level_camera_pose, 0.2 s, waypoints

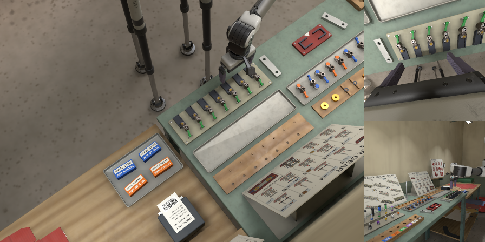R 123 1260 698, -1 100 0, -80 0 -59, 110. Base. Camera 2236, -5 93 37, 100 5 0
R531815424499600500420500441110 B500500500

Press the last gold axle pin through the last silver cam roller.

done
